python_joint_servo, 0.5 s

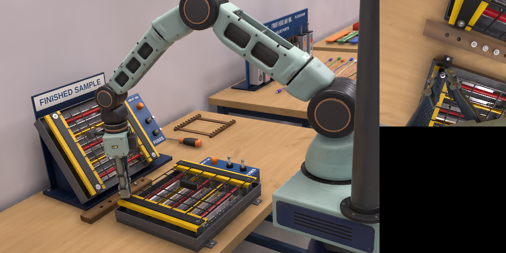R joints -10 49 4 85 -4 47 -19, 586 129 93, 0 0 -100, 57 -82 0, 13. Torso joints 452. Base. Camera -316 909 714, 60 -72 -36, -79 -61 -8
arm.servo_j([-0.182, 0.853, 0.069, 1.476, -0.071, 0.815, -0.332])
arm.gripper.move(0.013)
torso.move(0.452)
base.move(0.000, 0.000, 0.000)

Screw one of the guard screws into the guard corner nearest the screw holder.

arm.servo_j([-0.016, 0.878, 0.324, 1.477, -0.337, 0.841, -1.234])
